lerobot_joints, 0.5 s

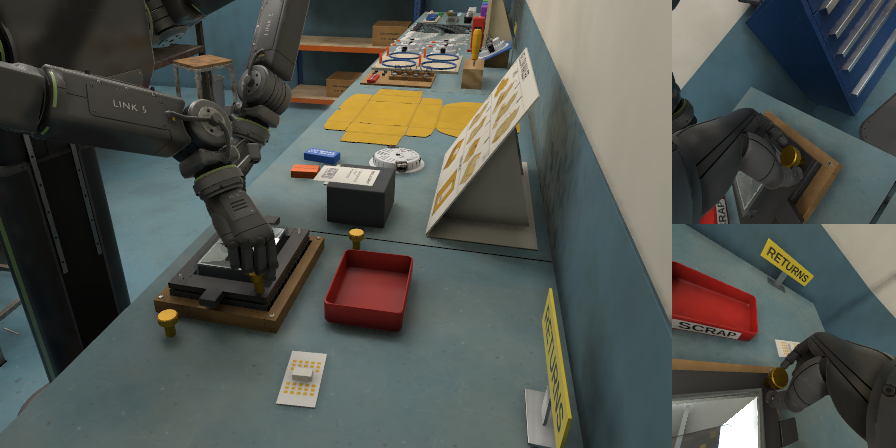R joints 99 33 -117 108 52 -74 108, 540 -126 76, 0 1 -100, 94 -35 -1, 21, tips 12 16 104, 13 63 105, 5 37 62, -9 34 56, -18 33 50. L joints 122 17 -146 119 -3 9 95, 381 10 77, 0 0 -100, 7 100 0, 21, tips 13 -16 104, 13 -63 105, 6 -36 62, -8 -34 56, -18 -33 50. Torso joints 661. Base. Camera 929 -600 473, -43 77 -47, 87 49 -1
{"right_j1.pos": 98.7, "right_j2.pos": 32.7, "right_j3.pos": -116.9, "right_j4.pos": 108.5, "right_j5.pos": 51.6, "right_j6.pos": -73.6, "right_j7.pos": 108.0, "right_grip.pos": 26, "right_thumb_x.pos": 12.4, "right_thumb_y.pos": 16.3, "right_thumb_z.pos": 104.2, "right_index_x.pos": 12.8, "right_index_y.pos": 62.9, "right_index_z.pos": 105.1, "right_middle_x.pos": 5.1, "right_middle_y.pos": 36.7, "right_middle_z.pos": 62.2, "right_ring_x.pos": -8.6, "right_ring_y.pos": 33.8, "right_ring_z.pos": 55.6, "right_little_x.pos": -18.1, "right_little_y.pos": 32.6, "right_little_z.pos": 49.6, "left_j1.pos": 121.8, "left_j2.pos": 17.3, "left_j3.pos": -145.7, "left_j4.pos": 119.0, "left_j5.pos": -3.3, "left_j6.pos": 8.7, "left_j7.pos": 94.9, "left_grip.pos": 26, "left_thumb_x.pos": 13.0, "left_thumb_y.pos": -15.6, "left_thumb_z.pos": 104.2, "left_index_x.pos": 12.9, "left_index_y.pos": -62.8, "left_index_z.pos": 105.2, "left_middle_x.pos": 5.7, "left_middle_y.pos": -36.2, "left_middle_z.pos": 61.7, "left_ring_x.pos": -8.1, "left_ring_y.pos": -33.9, "left_ring_z.pos": 55.5, "left_little_x.pos": -17.8, "left_little_y.pos": -32.8, "left_little_z.pos": 50.3, "t1.pos": 661.3, "forward.pos": 0.0, "left.pos": 0.0, "turn_left.pos": 0.0}

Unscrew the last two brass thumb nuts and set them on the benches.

{"right_j1.pos": 107.2, "right_j2.pos": 14.8, "right_j3.pos": -129.3, "right_j4.pos": 95.1, "right_j5.pos": 78.5, "right_j6.pos": -81.7, "right_j7.pos": 140.1, "right_grip.pos": 26, "right_thumb_x.pos": 12.5, "right_thumb_y.pos": 16.0, "right_thumb_z.pos": 104.3, "right_index_x.pos": 12.8, "right_index_y.pos": 63.3, "right_index_z.pos": 104.9, "right_middle_x.pos": 5.1, "right_middle_y.pos": 37.0, "right_middle_z.pos": 61.5, "right_ring_x.pos": -8.6, "right_ring_y.pos": 33.8, "right_ring_z.pos": 55.0, "right_little_x.pos": -17.8, "right_little_y.pos": 32.6, "right_little_z.pos": 49.6, "left_j1.pos": 112.9, "left_j2.pos": 16.5, "left_j3.pos": -135.7, "left_j4.pos": 103.5, "left_j5.pos": -21.3, "left_j6.pos": 42.6, "left_j7.pos": 80.5, "left_grip.pos": 26, "left_thumb_x.pos": 13.2, "left_thumb_y.pos": -15.8, "left_thumb_z.pos": 104.2, "left_index_x.pos": 12.6, "left_index_y.pos": -63.1, "left_index_z.pos": 105.0, "left_middle_x.pos": 5.7, "left_middle_y.pos": -36.2, "left_middle_z.pos": 61.8, "left_ring_x.pos": -8.1, "left_ring_y.pos": -34.0, "left_ring_z.pos": 55.5, "left_little_x.pos": -17.4, "left_little_y.pos": -32.9, "left_little_z.pos": 50.5, "t1.pos": 661.4, "forward.pos": 0.1, "left.pos": 0.0, "turn_left.pos": 0.0}
